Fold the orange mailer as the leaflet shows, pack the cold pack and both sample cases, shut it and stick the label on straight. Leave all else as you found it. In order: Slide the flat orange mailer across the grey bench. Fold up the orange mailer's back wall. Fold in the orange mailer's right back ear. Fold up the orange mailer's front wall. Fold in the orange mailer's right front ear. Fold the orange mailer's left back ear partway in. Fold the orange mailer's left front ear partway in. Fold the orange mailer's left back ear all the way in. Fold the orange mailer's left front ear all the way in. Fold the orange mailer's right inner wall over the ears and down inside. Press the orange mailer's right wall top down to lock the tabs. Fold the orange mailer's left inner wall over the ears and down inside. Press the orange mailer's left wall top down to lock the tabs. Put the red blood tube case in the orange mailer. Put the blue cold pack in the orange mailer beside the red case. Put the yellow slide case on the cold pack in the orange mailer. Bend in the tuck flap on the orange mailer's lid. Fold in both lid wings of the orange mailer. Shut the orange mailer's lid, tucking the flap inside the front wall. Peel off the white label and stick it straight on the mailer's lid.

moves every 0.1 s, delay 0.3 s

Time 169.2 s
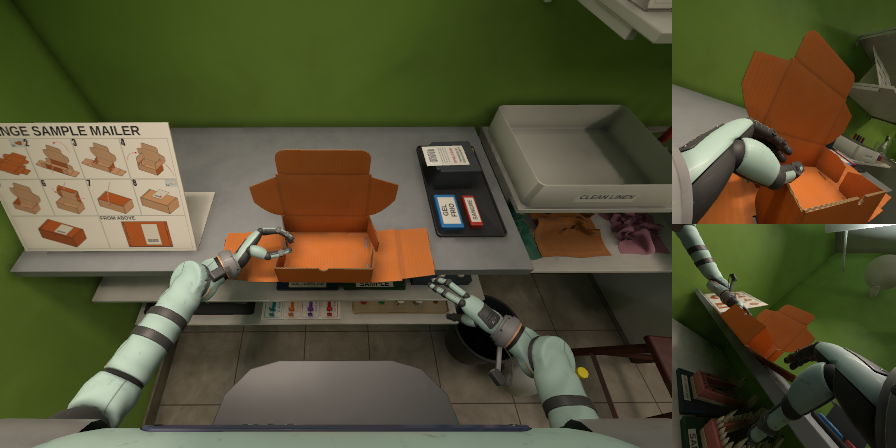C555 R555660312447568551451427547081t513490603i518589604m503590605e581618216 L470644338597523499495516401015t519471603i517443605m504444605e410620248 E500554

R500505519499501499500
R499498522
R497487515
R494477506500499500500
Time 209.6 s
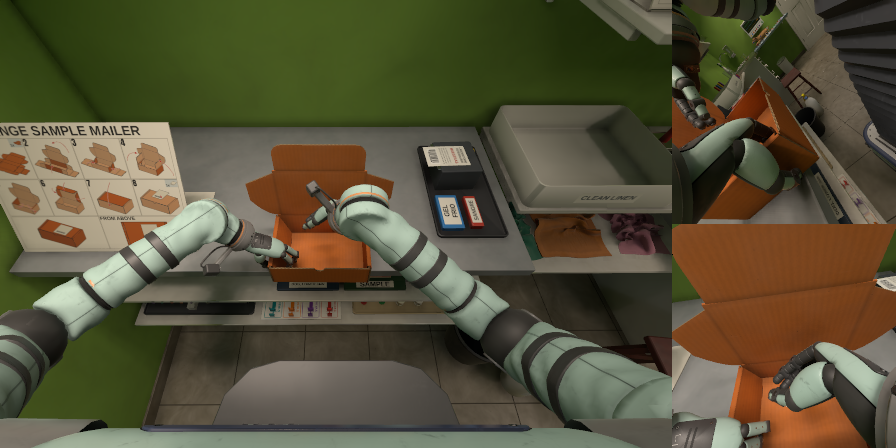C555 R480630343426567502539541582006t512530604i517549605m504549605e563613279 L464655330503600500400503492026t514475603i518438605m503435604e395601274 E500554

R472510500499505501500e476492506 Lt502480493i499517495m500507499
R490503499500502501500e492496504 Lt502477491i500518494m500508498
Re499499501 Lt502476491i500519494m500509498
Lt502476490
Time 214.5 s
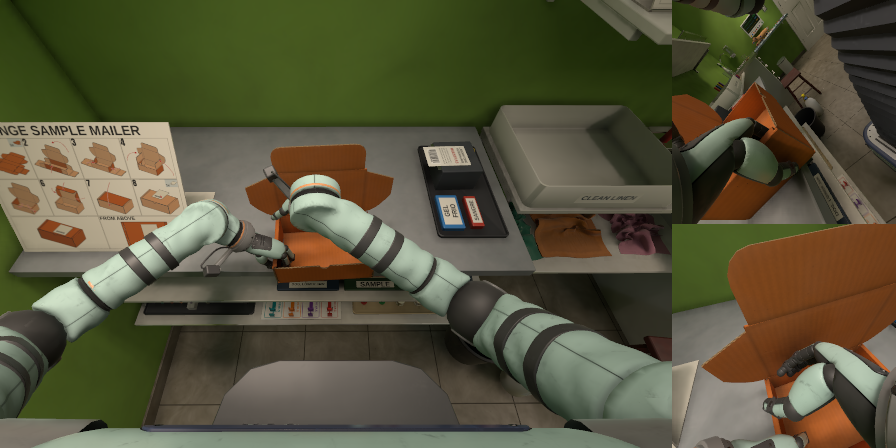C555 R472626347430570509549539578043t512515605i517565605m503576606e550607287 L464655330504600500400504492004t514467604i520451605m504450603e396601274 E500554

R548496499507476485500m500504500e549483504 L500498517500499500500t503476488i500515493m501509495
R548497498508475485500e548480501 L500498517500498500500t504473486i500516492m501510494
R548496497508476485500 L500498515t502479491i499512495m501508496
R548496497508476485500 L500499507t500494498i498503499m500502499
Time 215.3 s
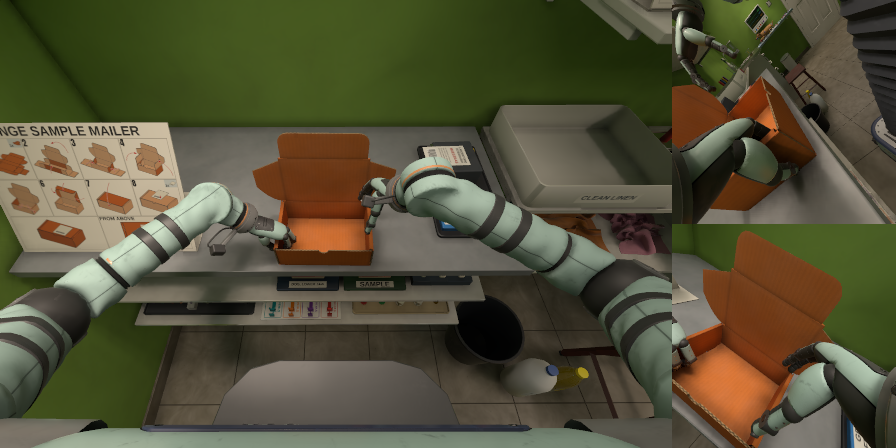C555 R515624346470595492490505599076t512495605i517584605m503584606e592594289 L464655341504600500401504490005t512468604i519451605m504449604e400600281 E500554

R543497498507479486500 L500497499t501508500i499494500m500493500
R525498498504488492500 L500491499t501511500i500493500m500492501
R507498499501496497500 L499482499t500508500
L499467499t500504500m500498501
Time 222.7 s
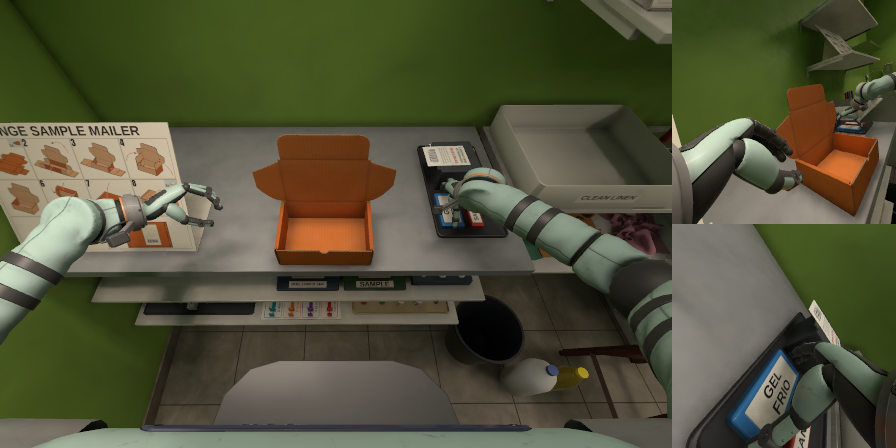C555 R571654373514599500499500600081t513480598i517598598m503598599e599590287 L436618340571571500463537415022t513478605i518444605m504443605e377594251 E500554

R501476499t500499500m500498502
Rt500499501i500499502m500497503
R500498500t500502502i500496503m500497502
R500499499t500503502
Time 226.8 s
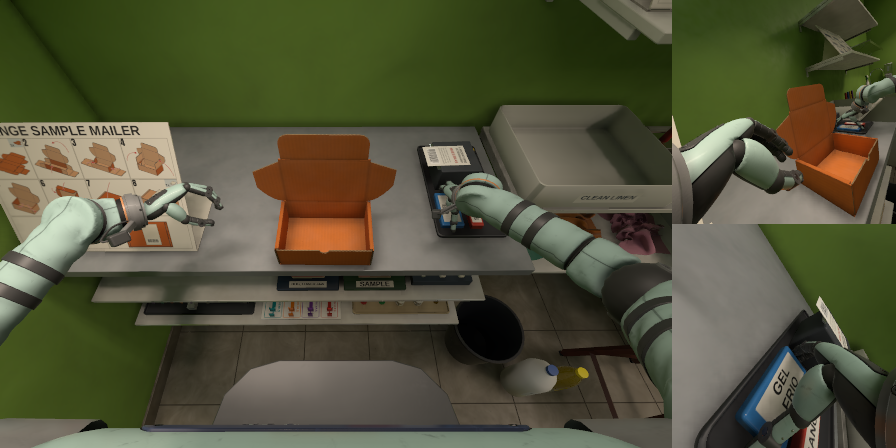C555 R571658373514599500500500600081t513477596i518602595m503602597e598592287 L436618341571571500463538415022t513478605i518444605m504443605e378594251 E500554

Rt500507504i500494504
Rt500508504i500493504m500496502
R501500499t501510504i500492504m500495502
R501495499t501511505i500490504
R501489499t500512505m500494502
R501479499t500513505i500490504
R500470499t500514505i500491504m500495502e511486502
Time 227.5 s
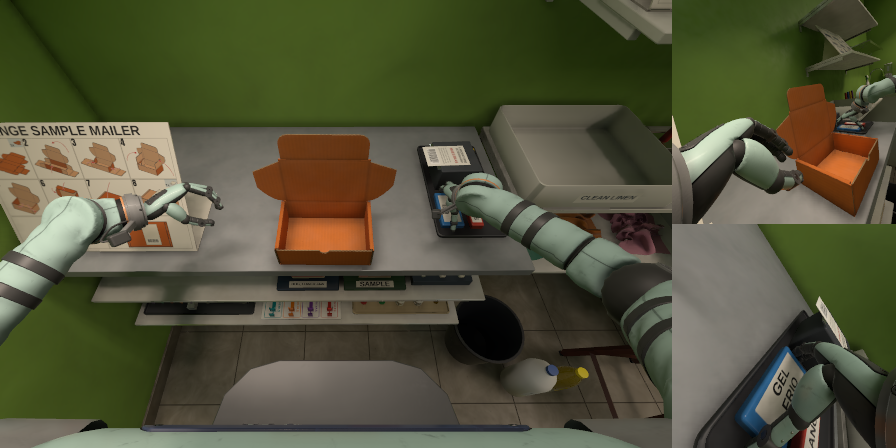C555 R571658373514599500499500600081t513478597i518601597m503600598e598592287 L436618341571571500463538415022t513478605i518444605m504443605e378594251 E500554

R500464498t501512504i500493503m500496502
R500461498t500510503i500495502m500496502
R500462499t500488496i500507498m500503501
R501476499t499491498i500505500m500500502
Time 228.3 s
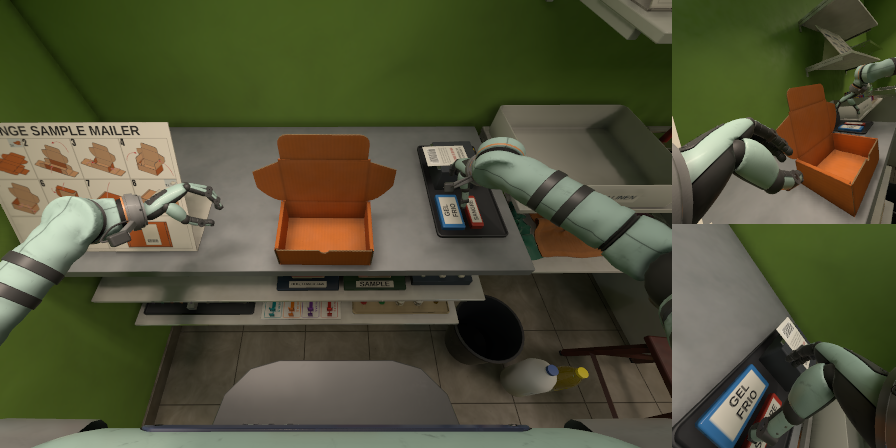C555 R571636373514599500499500600081t513488602i518594601m503594602e606583287 L436618341571571500463538415022t513478605i518444605m504443605e377594251 E500554

R500493499
R500486498
R500487498
hold
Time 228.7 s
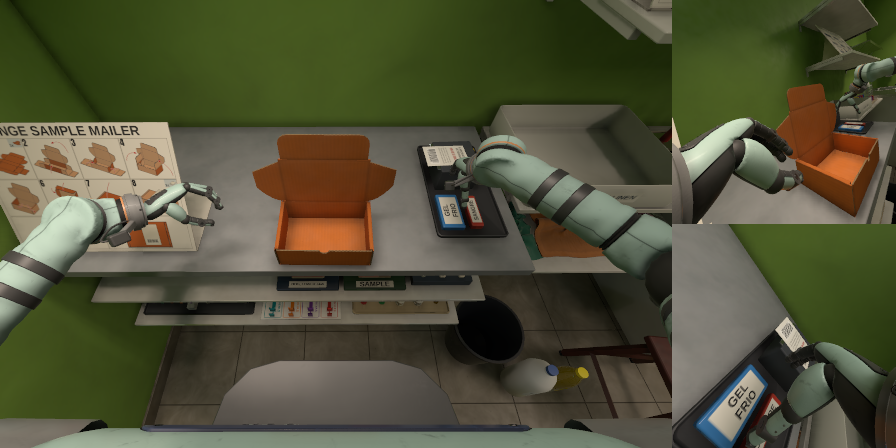C555 R571636373514599500499500600081t513487602i518591603m503592604e605583287 L436618341571571500463537415022t513478605i518444605m504443605e377594251 E500554

hold
R502490497t500499499i500502499m500502499
R504483495t499493496i500507496m500507496
R503495496t501488493i500512492m500512492
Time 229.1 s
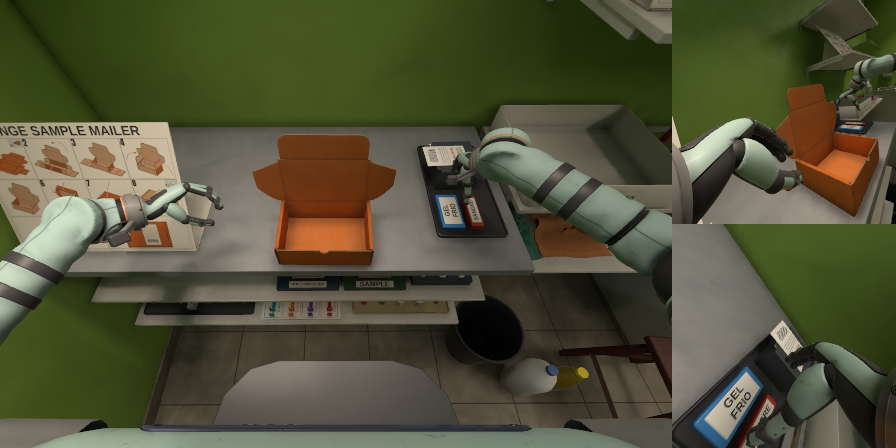C555 R571632373514599500499500600081t513488602i518591603m503592604e606581288 L436618341571571500463538415022t513478605i518444605m504443605e377594251 E500554

R501510498t498485491i500515490m500515490
R501517499t498489492i500511492
R500517499t500494494
R500509499t501497497
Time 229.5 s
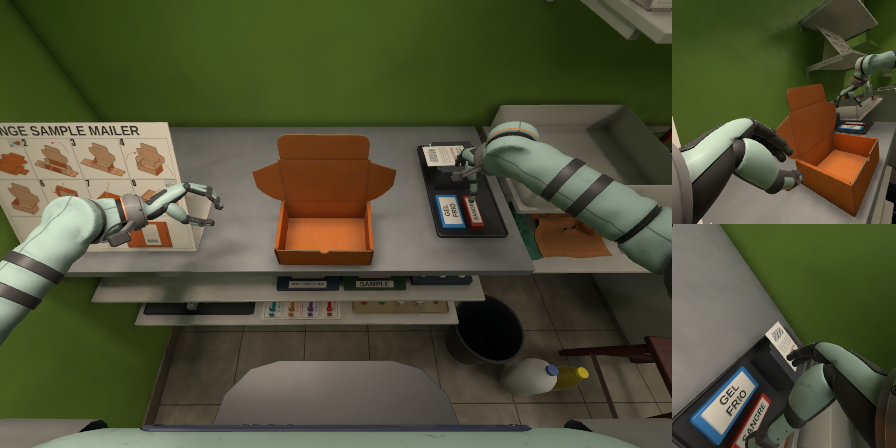C555 R572629372514599500499500600081t513482599i518597600m503598600e608580287 L436618341571571500463538415022t513478605i518444605m504443605e377594251 E500554

hold
hold
hold
R499513498
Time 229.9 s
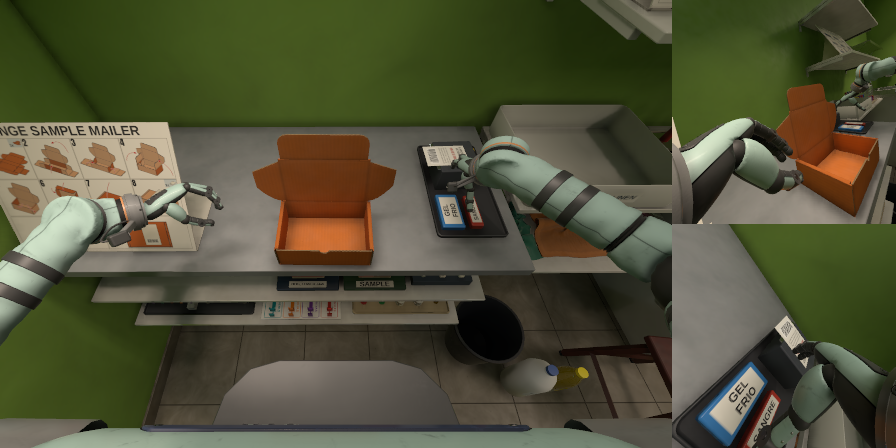C555 R572635372514599500499500600081t512471591i518608592m503609593e606583286 L436618341571571500463537415022t513478605i518444605m504443605e377594251 E500554

R498528498
R498532499
R500530499
R501528499
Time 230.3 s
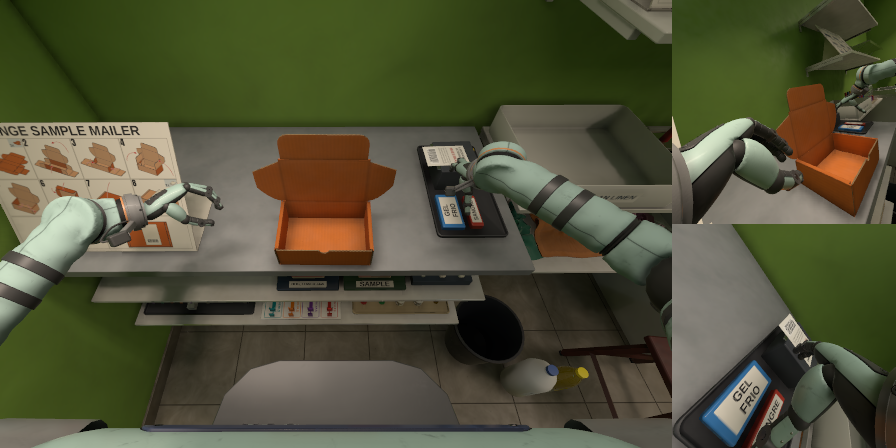C555 R572640372514599500499500600081t513471591i518608592m503609593e606584286 L436618341571571500463538415022t513478605i518444605m504443605e377594251 E500554

R500526499
R500519498
R500512498t500502502i500496503m500496502
R500505500t500505504i500494504m500494504
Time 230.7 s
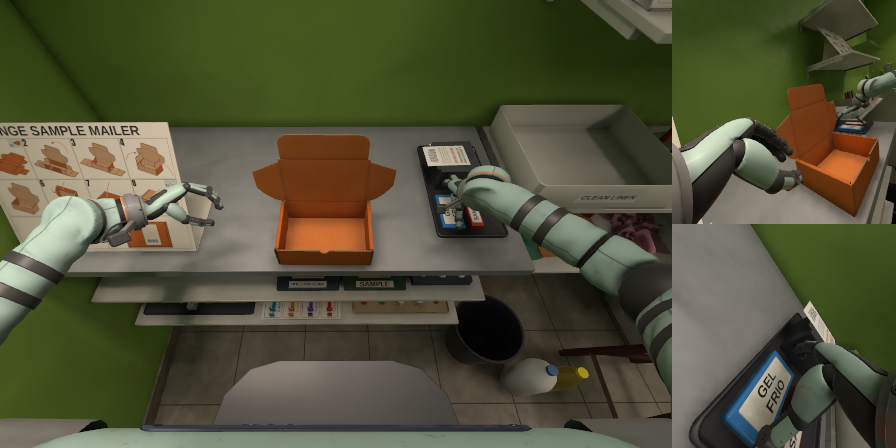C555 R571654372514599500500500600081t513471591i518608592m503609593e601590286 L436618341571571500463537415022t513478605i518444605m504443605e377594251 E500554

R501499502i500495504
R500497502
R500497502t500501500m500500499
R501497503t500502501i500498501m500500499
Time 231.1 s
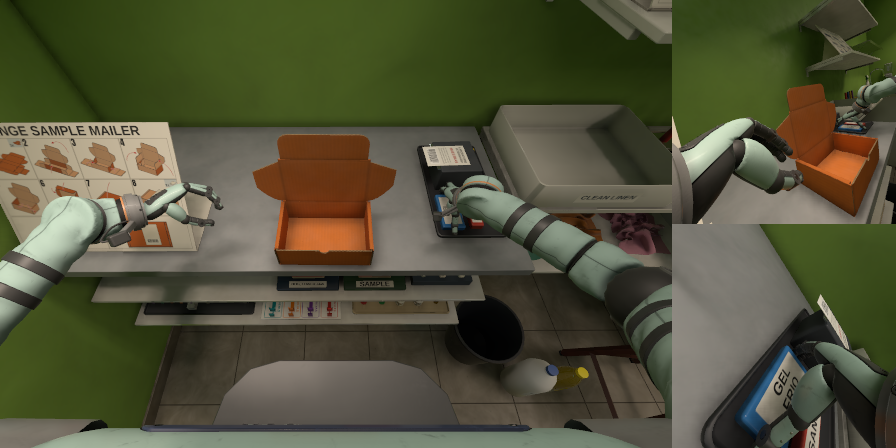C555 R571659372514599500499500600081t512472593i518604595m503605596e599593286 L436618341571571500463538415022t513478605i518444605m504443605e377594251 E500554

R501497503t500504502i500496502m500498501
R500499501
R500501499
Ri500497501
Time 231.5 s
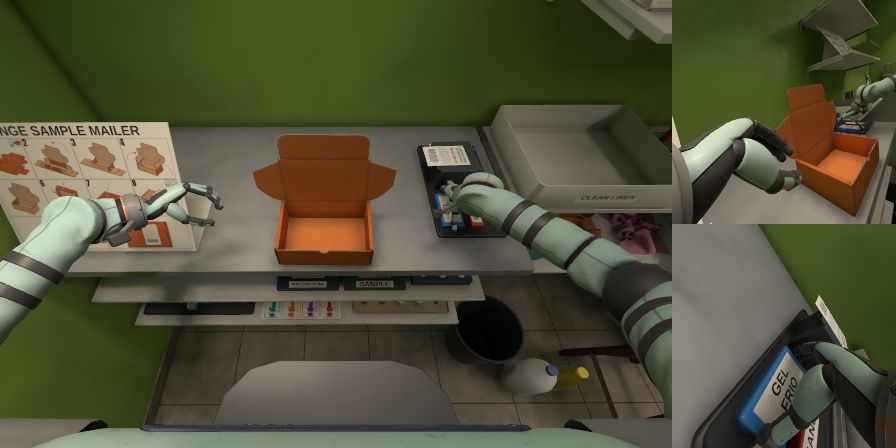C555 R572658373514599500500500600081t513474594i518602596m503603596e598592287 L436618341571571500463537415022t513478605i518444605m504443605e377594251 E500554

Rt501503502
hold
hold
Ri500497502m500499501
R500500499t500504502i500495503m500498501
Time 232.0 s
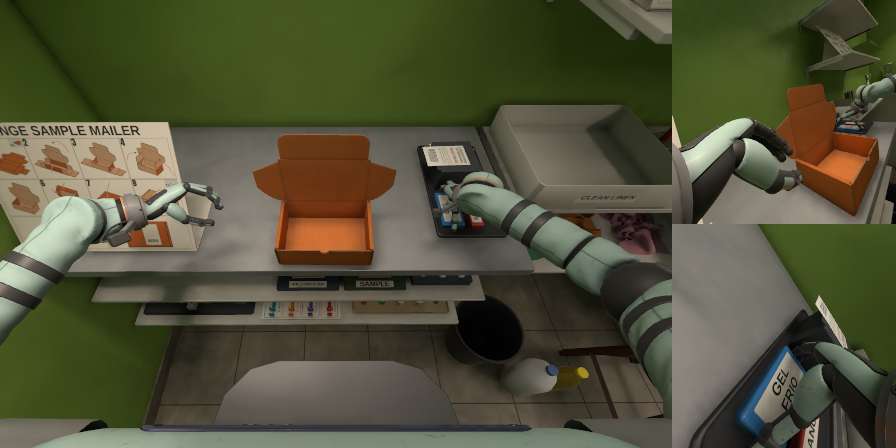C555 R572658374514599500499500600081t512476595i517601596m503601597e598592287 L436618341571571500463538415022t513478605i518444605m504443605e378594251 E500554

R500499499t500505502i500494503m500497501
R500494499t500506504i500493504m500497502
R500488499t500506504i500492504m500497502
R500478499t500507503i500491504m500496502e509490501
R501470499t500510504m500496502e511486502
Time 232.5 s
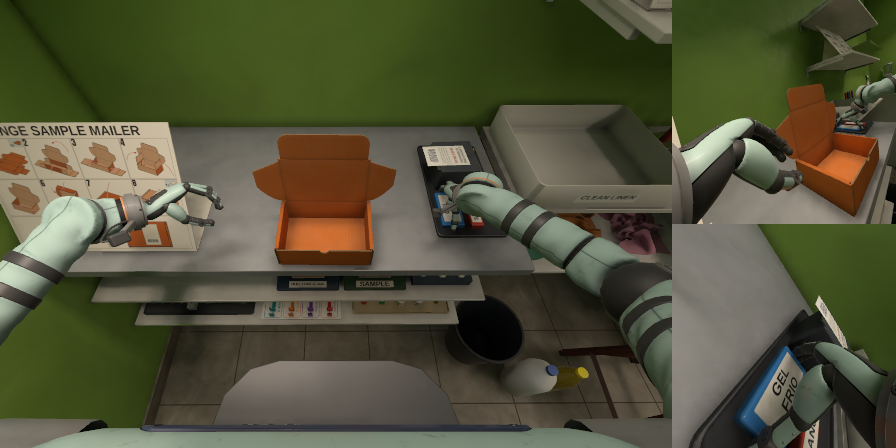C555 R571658374514599500499500600081t513478596i517600597m503600598e598592287 L436618341571571500463538415022t513478605i518444605m504443605e378594251 E500554

R501465498t501509503i500494502m500496501
R500461499t500508503i500496502m500497501
R500468499t500495498i500503500m500499502
R501484499t500496500i500504500m500499503
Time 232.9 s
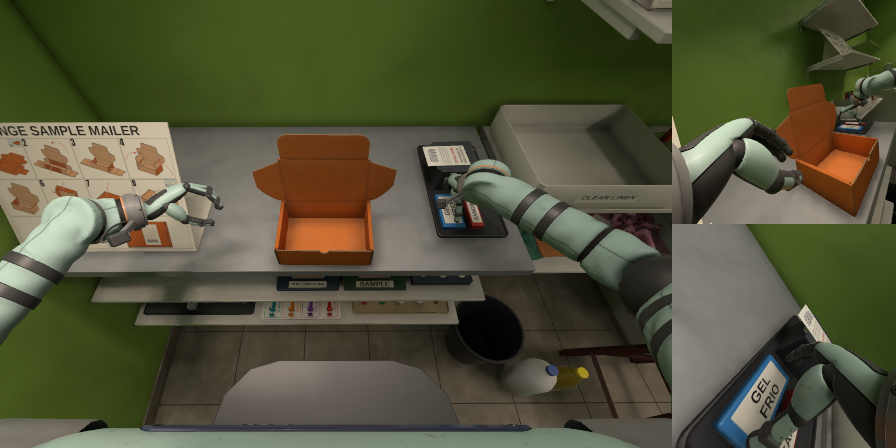C555 R571648374514599500499500600081t513486600i517592601m503596601e601588287 L436618341571571500463537415022t513478605i518444605m504443605e377594251 E500554

Rt500498501i500501501m500498503
Rt500501501
R500495499t500500499
R500484499t500501500
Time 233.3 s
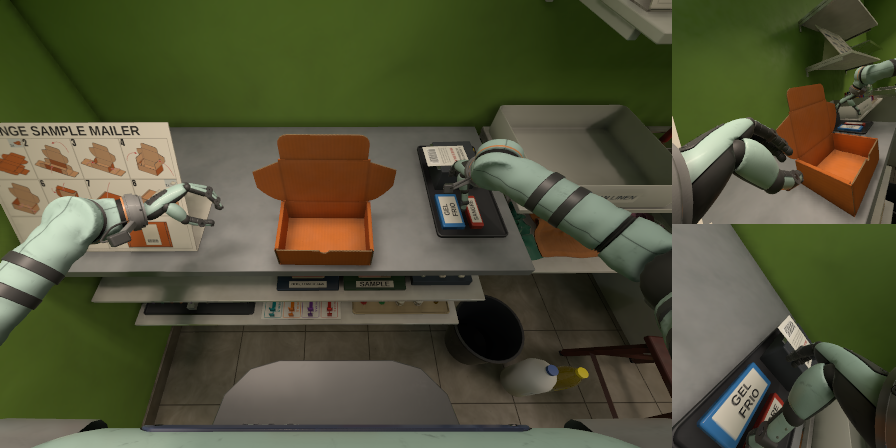C555 R571638374514599500499500600081t513485601i517593602m503594603e605584288 L436618341571571500463538415022t513478605i518444605m504443605e377594251 E500554

R500478499
R500486499
R501495499
hold
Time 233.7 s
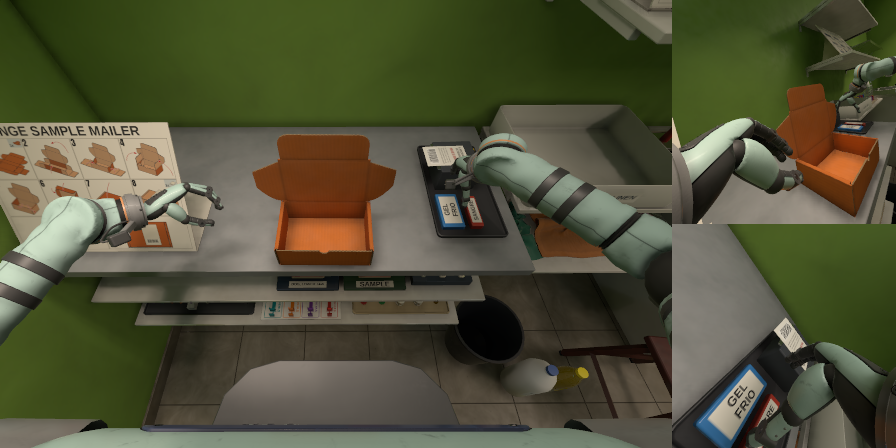C555 R571634374514599500499500600081t513487602i517591603m503592604e605583288 L436618341571571500463537415022t513478605i518444605m504443605e377594251 E500554

hold
hold
R501499498 B500499501
R501499497500501500500 B500498503
R502499496 B500498505
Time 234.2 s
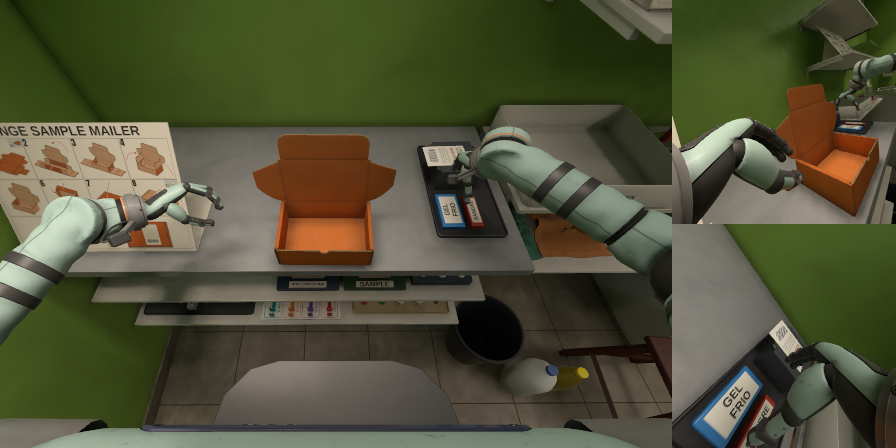C555 R571632374514599500499500600081t513488602i517591603m503592605e606581288 L436618341571571500463537415022t513478605i518444605m504443605e377594251 E500554

R504499495500501500500 B500497506
R505498494500502500500 B500495508
R505498493500502500500 B501494510
R506499492500502500500 B501494511
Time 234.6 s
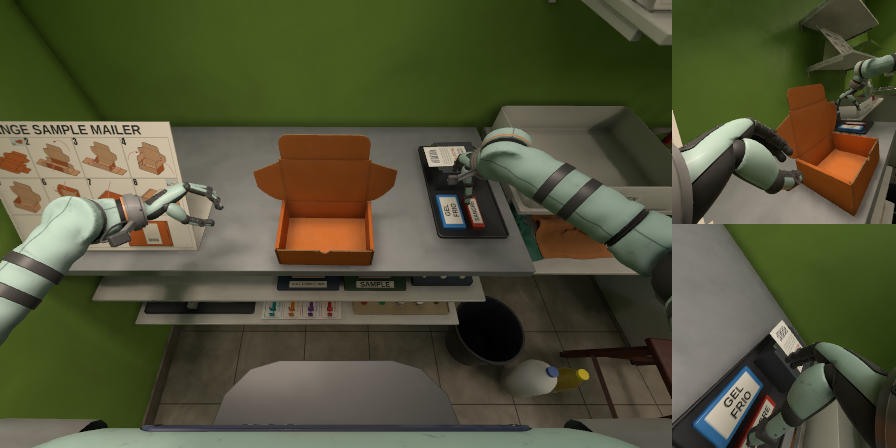C555 R572632373514599500500500600081t513488602i517591603m503592605e607581287 L436618341571571500463538415022t513478605i518444605m504443605e378594251 E500554

R506499492500503500500 B500493512
R506499491500503500500 B500492514
R507498489500503500500 B501491516
R507499488500504500500 B501490517
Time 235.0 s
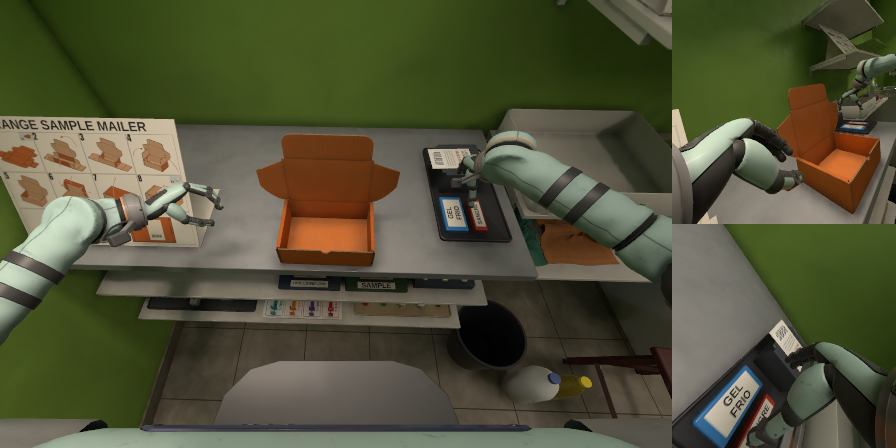C555 R574632370514599499503500600081t513488602i517591603m503592605e608581285 L436618341571571500463538415022t513478605i518444605m504443605e377594251 E500554

R507499488500504500500 B501490518
R509499488500504500500 B501489519
R508499487500504500500 B501488520
R508499486500504500500 B501488521
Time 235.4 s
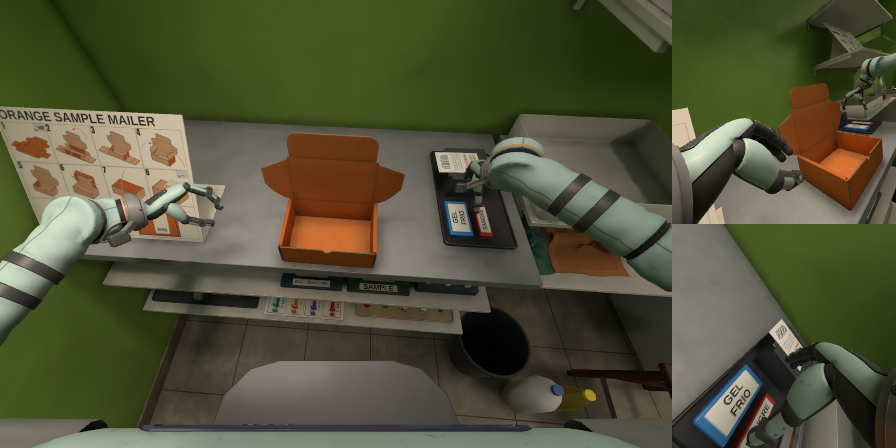C555 R577632366514599499509500600081t513488602i517591603m503592605e611581282 L436618341571571500463538415022t513478605i518444605m504443605e378594251 E500554

R508499485500505500500 B501488522
R507498485500505500500 B501487522
R508498484500505500500 B501487523
R508499484500505500500 B501487523
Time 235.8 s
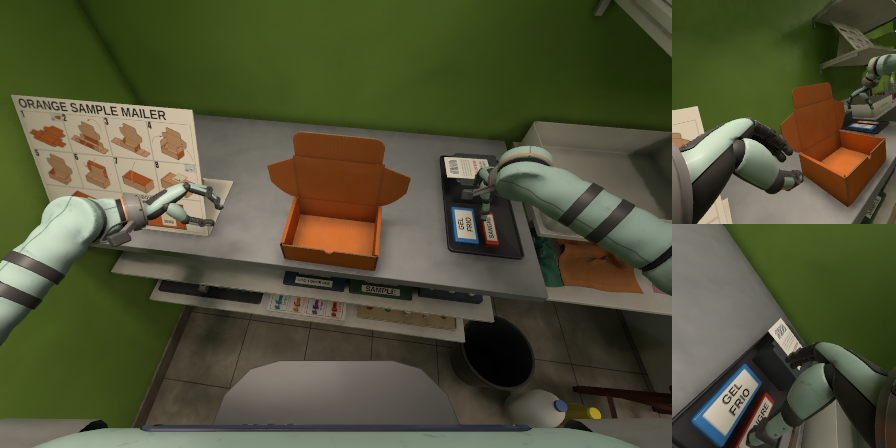C555 R580632361514599498515500599081t513488602i517591603m503592605e614581278 L436618341571571500463537415022t513478605i518444605m504443605e377594251 E500554

R507500484500505500500 B501487523
R507499484500505500500 B501486524
R507498483499505500500 B501486524
R507498483499505500500 B501487524
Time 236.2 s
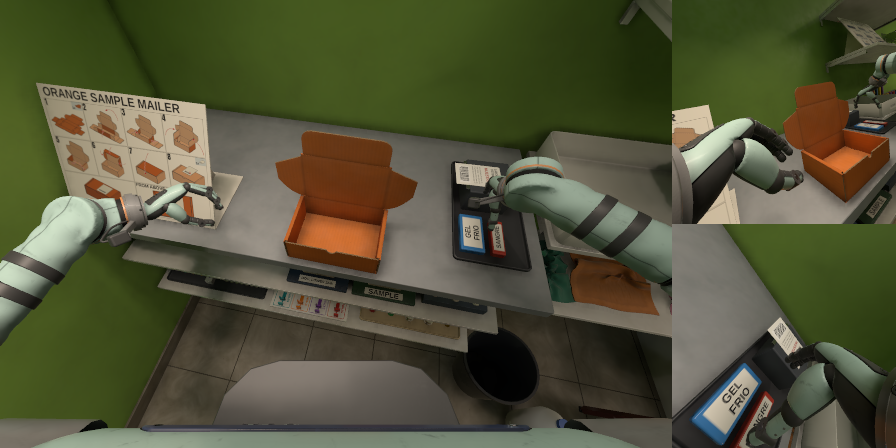C555 R583632354513599497523500597081t513488602i517591603m503592605e617580273 L436618341571571500463538415022t513478605i518444605m504443605e377594251 E500554

R506499483500505500500 B501487523
R505499483500505500500 B501487523
R504499484500504500500 B501487523
R504499484500504500500 B501487522
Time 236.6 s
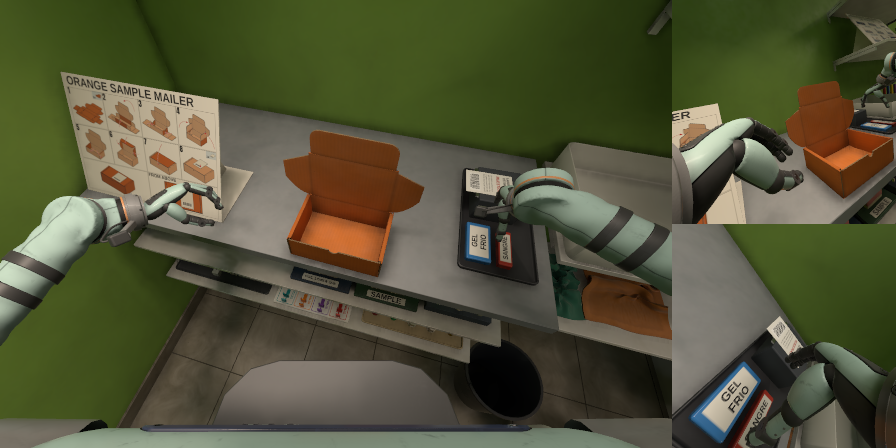C555 R586632347513599496530500595081t513488602i517591603m503592605e620579268 L436618341571571500463537415022t513478605i518444605m504443605e377594252 E500554

R505499485500505500500e505494493 B501488521
R505499485499504500500 B501489520
R503498485499504500500 B501489520
R502498486500504500500 B500489519
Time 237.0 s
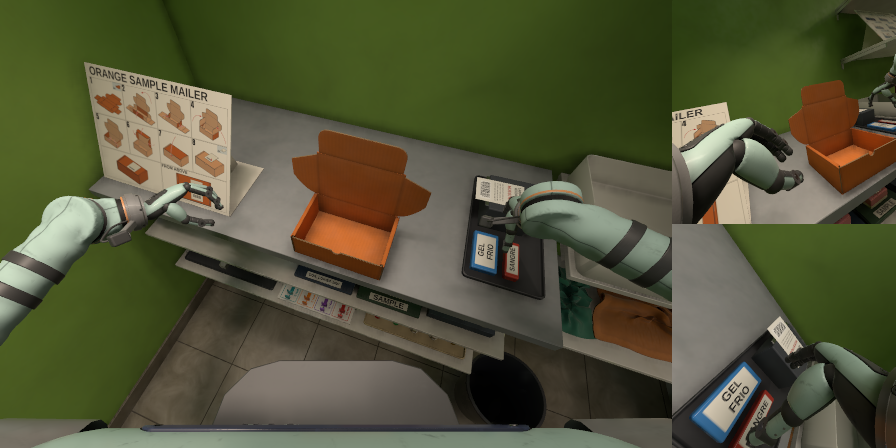C555 R588632341513599495536500593081t513488602i517591603m503592605e623578265 L436618341571571500463538415022t513478605i518444605m504443605e378594251 E500554

R502498487500503500500 B500490517
R503498487500503499500 B501491516
R502499489500503499500 B501492515
R501499491500503500500 B500492513
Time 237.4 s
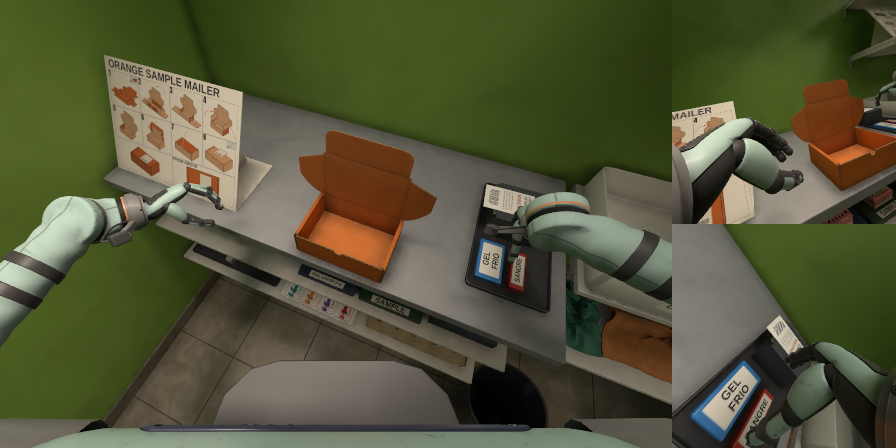C555 R590632334512599494543500590081t513488602i517591603m503592605e625576260 L436619341571571500463537415022t513478605i518444605m504443605e378594251 E500554

R500499491500503500500 B500493512
R501498491500502500500 B501494510
R501498493500502500500 B501495508
R500498495 B500496507
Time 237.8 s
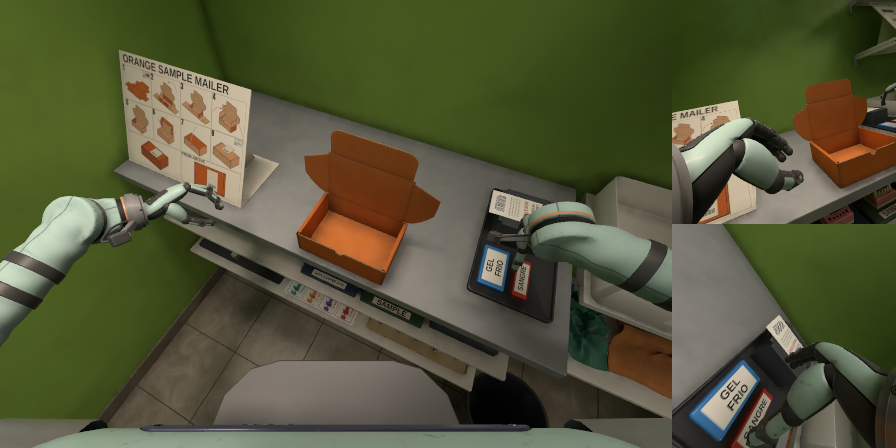C555 R591632330513599494546500589081t513488602i517591603m503592605e626575258 L436618341571571500463537415022t513478605i518444605m504443605e378594251 E500554

R500499495500501500500 B500497506
R500498496 B500498504
R500498498
hold
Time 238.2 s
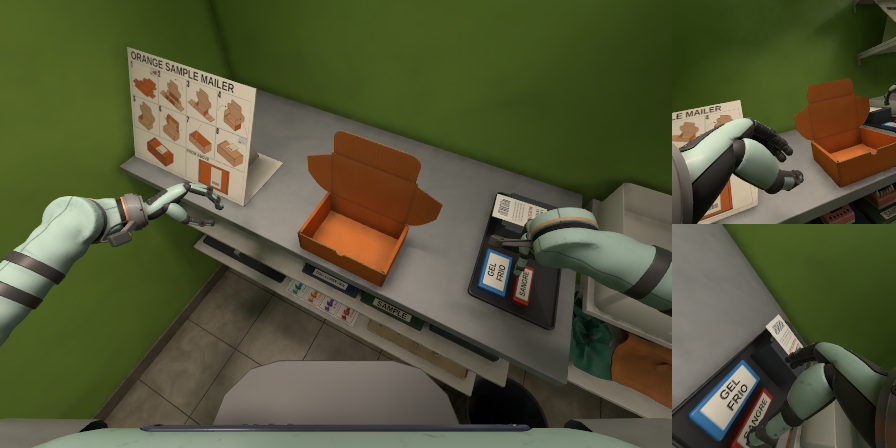C555 R591632327512599493549500587081t513488602i517591603m503592605e626575256 L436618341571571500463537415022t513478605i518444605m504443605e377594252 E500554

hold
E498500
E481500
E452502
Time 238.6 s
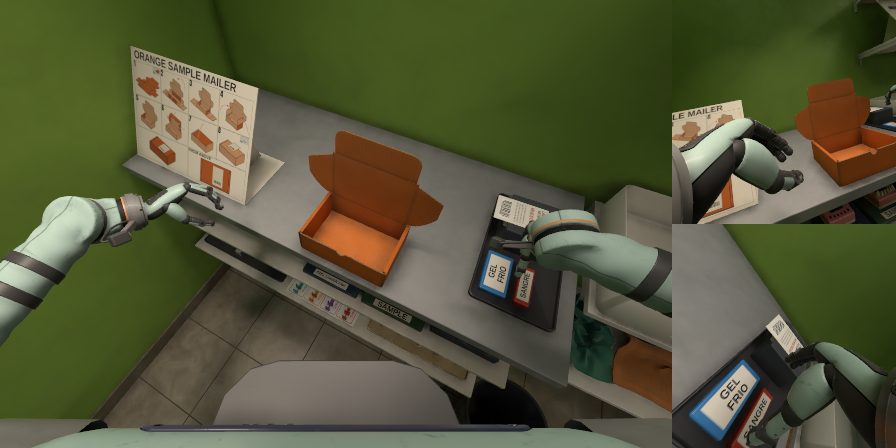C555 R591632326512599493550500587081t513488602i517591603m503592605e626575256 L436618341571571500463537415022t513478605i518444605m504443605e377594252 E500554

E419504
E397505
E392505
E408504
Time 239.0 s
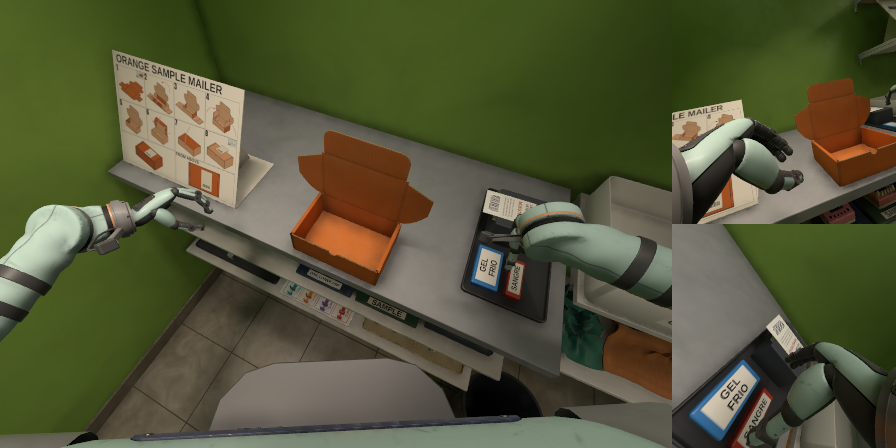C555 R584632333513599494543500590081t513488602i517591603m503592605e624575265 L428618336571571506470537412022t513478605i518444605m504443605e376594243 E496555

E441503
hold
hold
hold
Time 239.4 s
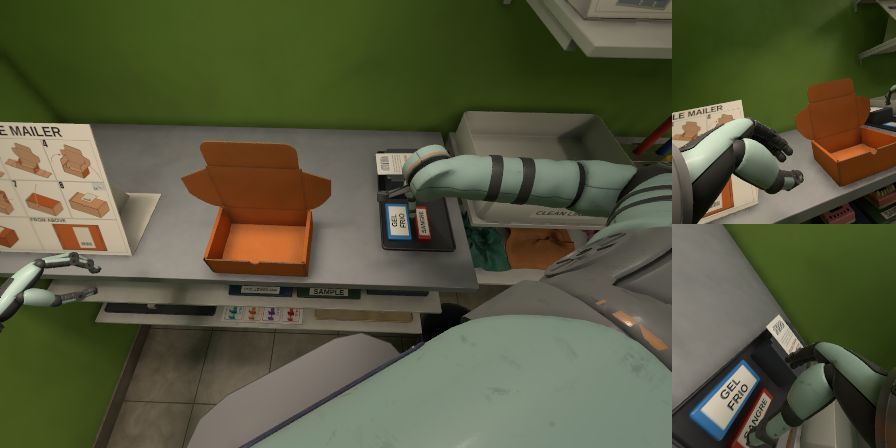C556 R533632361514599500500500600081t513488602i517591603m503592605e598575317 L391618297561571535510537408022t513478605i518444605m504443605e384594191 E470556

hold
hold
hold
R505500499499489501500t500501501i500498501m500497501
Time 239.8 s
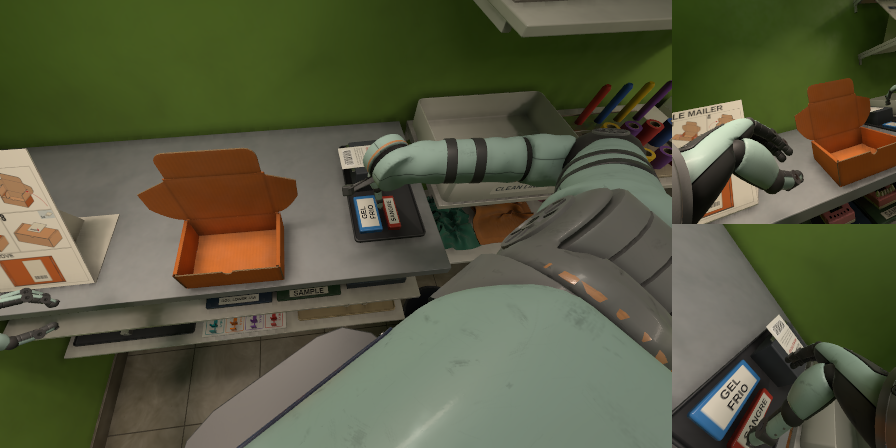C557 R520632364514599502490500600081t513488602i517591603m503592605e589574327 L385618286557571541519537409022t513478605i518444605m504443605e389594179 E465556

R509502499498478501500t500507502i500493502m500491501
R510503499498475502500t500511502i500488502m500487500
R510504499498475502500t500511502m500495500
R511504499498475502500t500507502i500496501m500496500
R510504499498475502500t500502500i501500500m500498500
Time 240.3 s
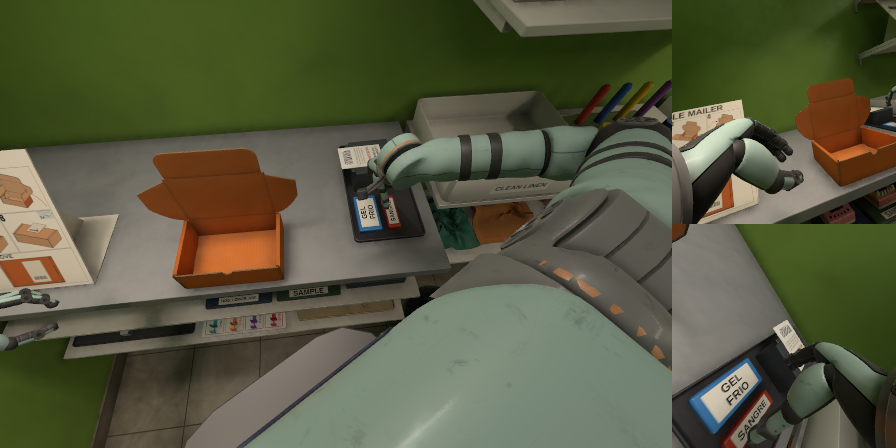C557 R522633364513599502469502595081t513491603i517586605m503586605e594569325 L385618286557571541519537409022t513478605i518444605m504443605e389594179 E465556

R509503499498474502500t500505500i500497500
R509503499497474502500t500513500i500491500m500496500
R509503499497475502500t501521499i500486500m500493500
R509503499498475502500t500496499i500502499m500499500
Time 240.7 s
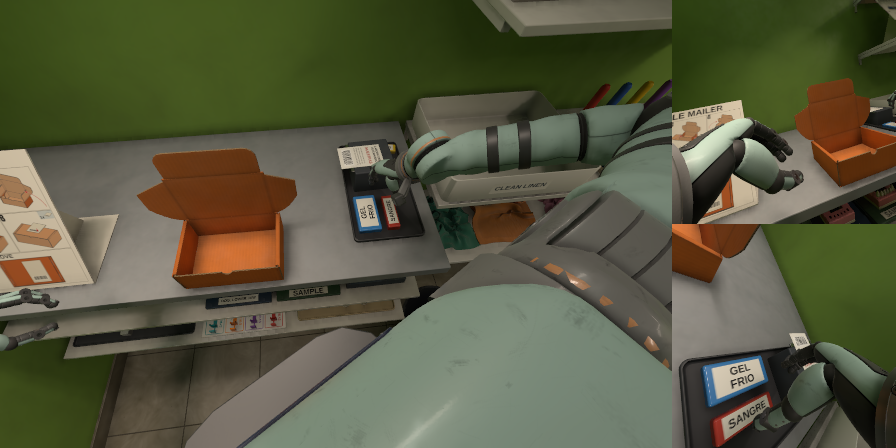C557 R526635364509600504435503576068t513500605i518580606m503580605e599557323 L385618286557571541519538409022t513478605i518444605m504443605e389594179 E465556

R508503499498477502500m500502500
R508502501499481501500
R508502501499481501500i500504500
R508502499498478501500
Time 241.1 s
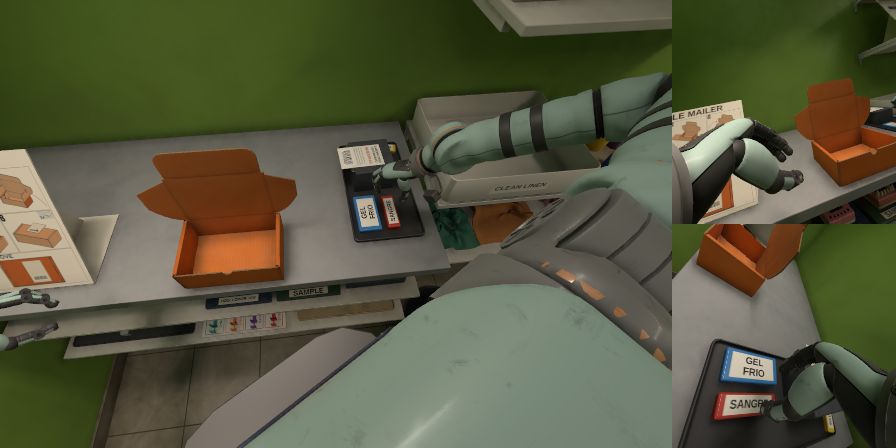C557 R530637364505600503411503546052t513510605i518572606m503576605e598547324 L385618286557571541519537409022t513478605i518444605m504443605e389594179 E465556

R507502498498475502500
R508502499498474503500
R508502499498478503500
R504501499499487502500
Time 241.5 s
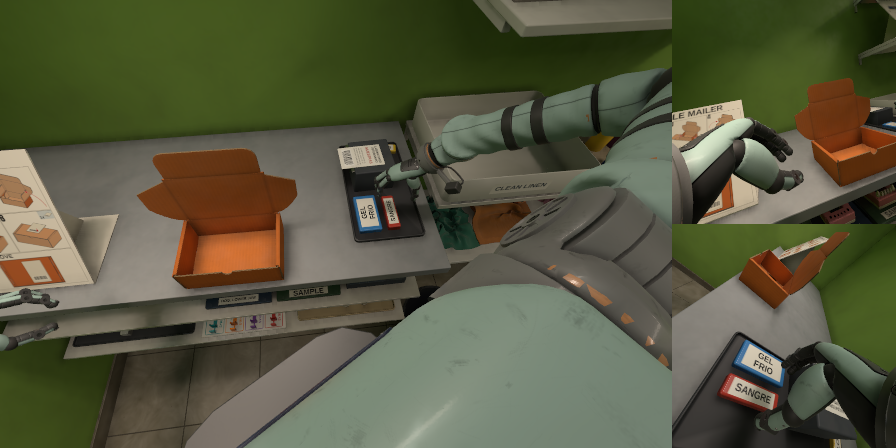C557 R534639364503600502401503517066t513500604i518579605m503578605e598547325 L385618286557571541519537409022t513478605i518444605m504443605e389594179 E465556

hold
hold
hold
R500498498
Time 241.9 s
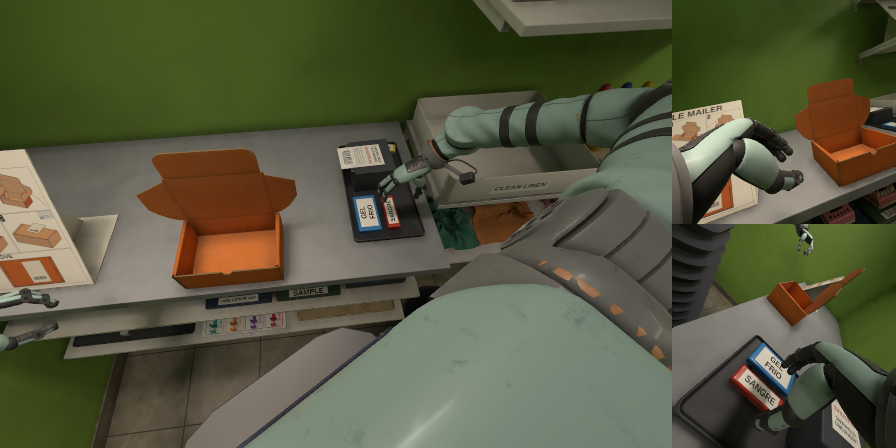C557 R536640364499600500400499490066t513500604i518579605m503578605e598554325 L385618286557571541519537409022t513478605i518444605m504443605e389594179 E465556

R500503498
R501516499500499499500
R501527500500498499500
R501527500501498500500
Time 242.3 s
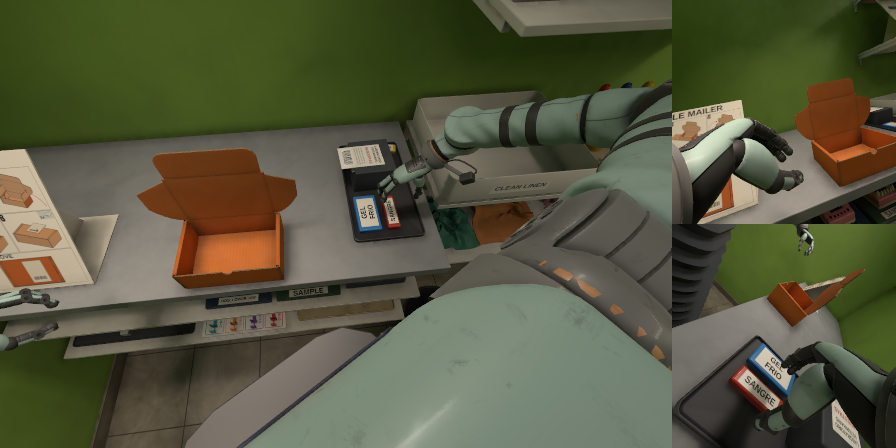C557 R536640364499600500400499490066t513500604i518579605m503578605e598554325 L385618286557571541519537409022t513478605i518444605m504443605e389594179 E465556

R501521499501498500500
R500514499
R500508499
R500503499
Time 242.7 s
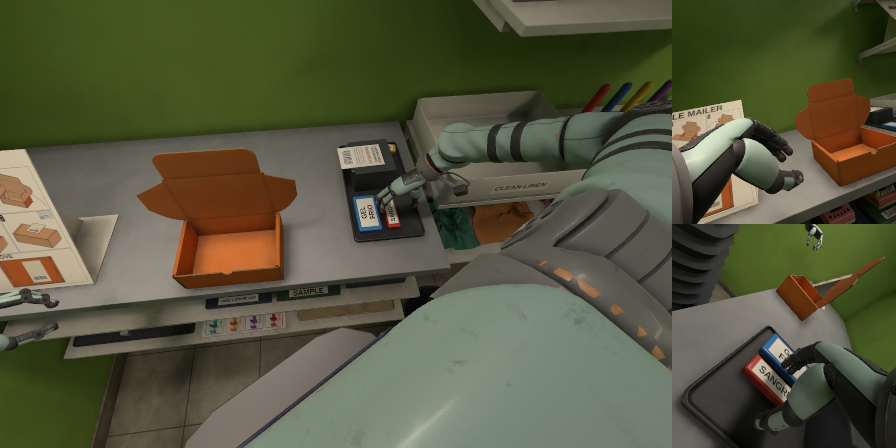C557 R536652364500600500401500488066t513500604i518579605m503578605e596563325 L385618286557571541519537409022t513478605i518444605m504443605e389594179 E465556

hold
hold
Rt500503500i500497500m500499500
R500499499t500507500m500498500
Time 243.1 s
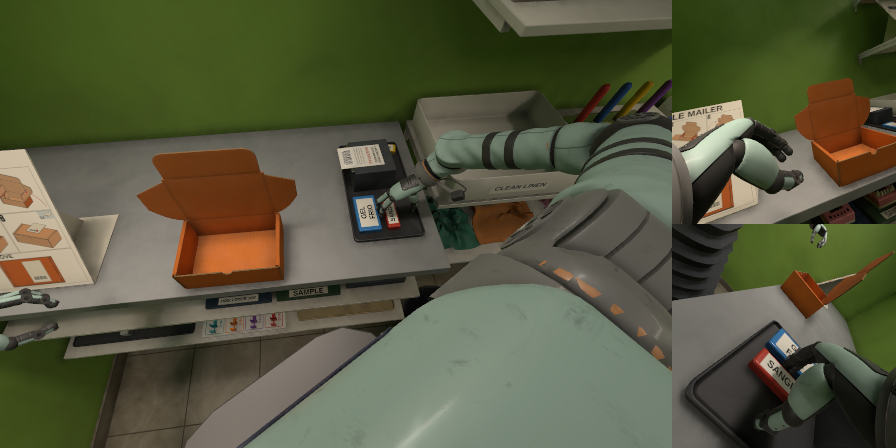C557 R536655365500600500401500487065t513500604i518579605m503577605e594567325 L385618286557571541519538409022t513478605i518444605m504443605e389594179 E465556

Rt500512500i500493500m500496500
Rt501518500i500489501m500493500
Rt500499500i500498500m500498500
Rt500495500i500501500
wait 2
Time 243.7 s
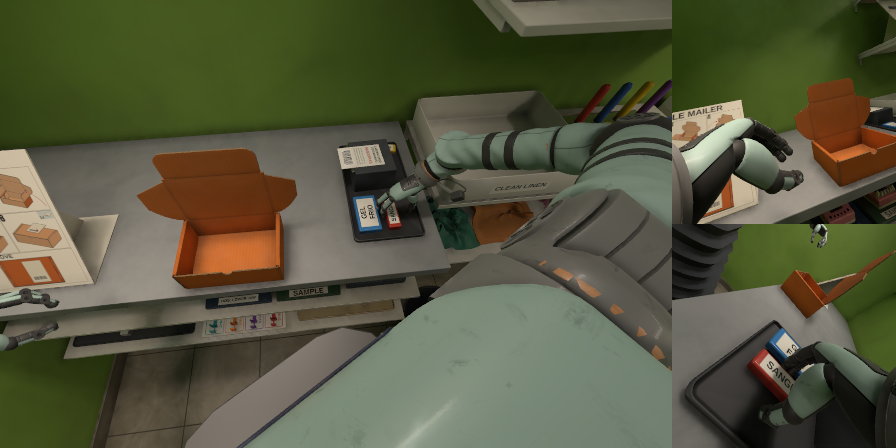C557 R536655364500600500401500487049t513511604i518572606m503573605e595567325 L385618286557571541519537409022t513478605i518444605m504443605e389594179 E465556

Rt500501500i500497500m500497500
R500500499t500505500i500498500m500498500
R500501499t500501500i500501500m500499500
Rt500504500i500496500m500496500
